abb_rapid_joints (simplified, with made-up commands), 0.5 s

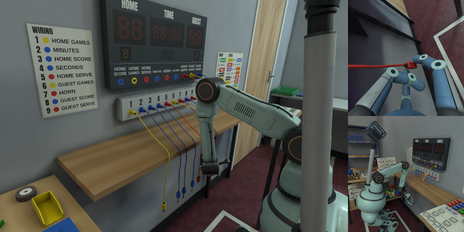R joints -3 55 126 -119 64 14, 375 -171 637, 37 -76 -54, -22 49 -84, 37, tips 0 29 102, 22 13 147, -22 13 147. Torso joints 154. Base. Camera -92 719 1262, 62 -72 -32, -74 -67 5
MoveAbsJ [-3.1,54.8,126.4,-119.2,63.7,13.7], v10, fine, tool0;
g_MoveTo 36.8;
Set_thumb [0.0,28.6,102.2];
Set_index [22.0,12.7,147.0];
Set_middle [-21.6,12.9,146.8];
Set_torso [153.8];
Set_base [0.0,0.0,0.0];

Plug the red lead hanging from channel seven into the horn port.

g_MoveTo 7.0;
Set_thumb [0.0,28.5,101.9];
Set_index [2.5,1.5,141.0];
Set_middle [-3.0,1.6,141.7];
Set_base [0.2,0.0,0.0];
